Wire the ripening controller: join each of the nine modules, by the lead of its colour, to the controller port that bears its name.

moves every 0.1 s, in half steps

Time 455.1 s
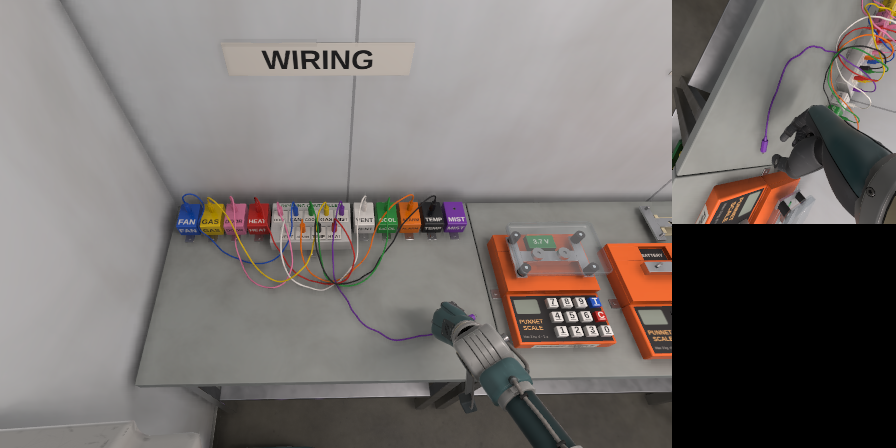C558 R575710318565568534426546549012t515528624i515567626m506543574r490540566l478539559e584633220

R491510510510536503500
R491512510512536502500
R491510510513534501500
R492508507515528500500
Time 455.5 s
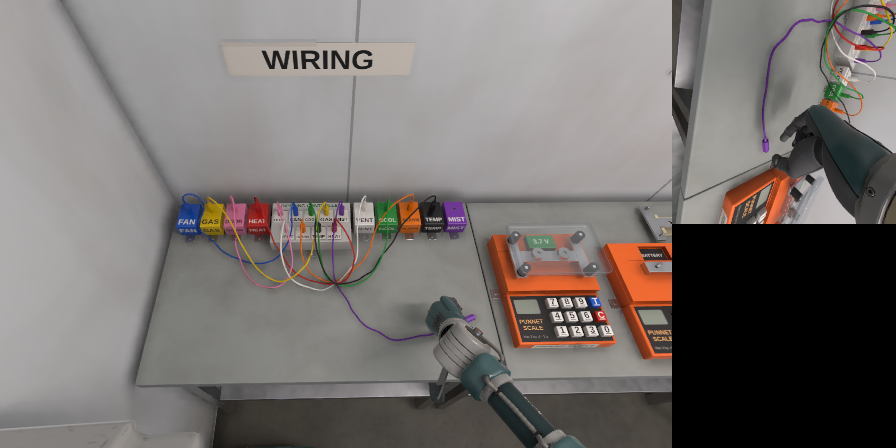C558 R574712320571567522440540569012t515528624i515567626m506543574r490540566l478539559e585634226

R495506504515520500500
R494506502513518501500
R496506502513518501500
R498508505518518501500
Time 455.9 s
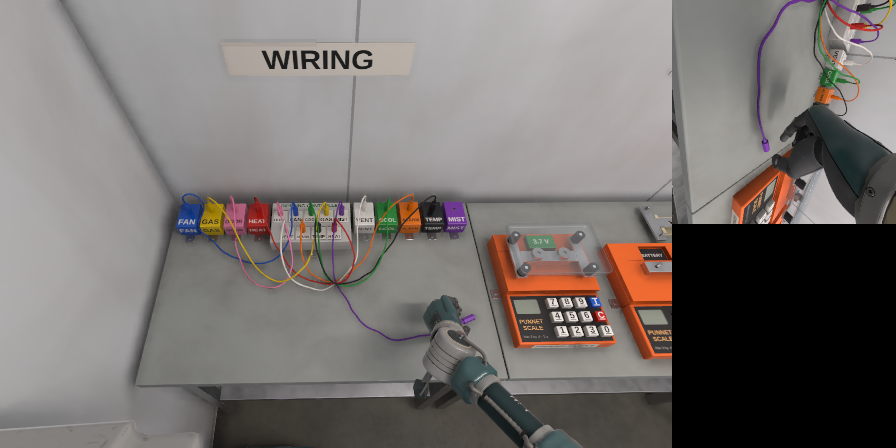C558 R574714320573565519450532580012t515528624i515567626m506543574r490540566l478539559e586635229

R498512505522520502500
R498514505528522504500
R500516504530520505500e501496523
R502518506533518508500e501494523
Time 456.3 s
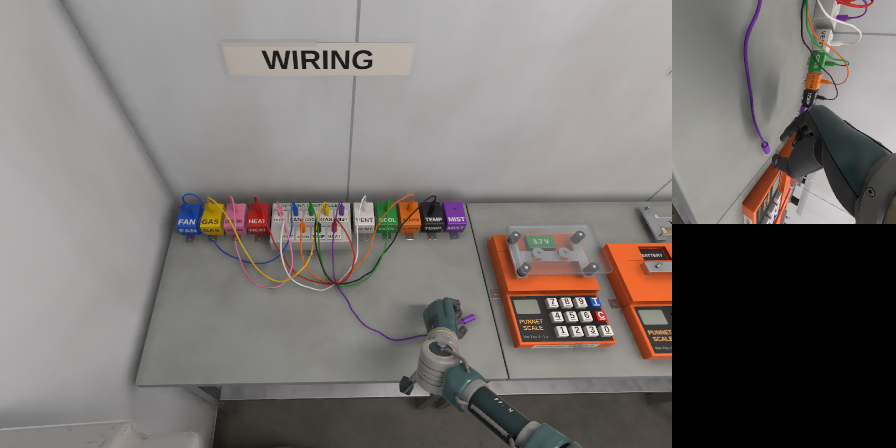C558 R574717322575563521462514592012t515528624i515567626m506543574r490540566l478539559e586635233

R505516502534514510500e502498521
R503510501522508506500
hold
hold
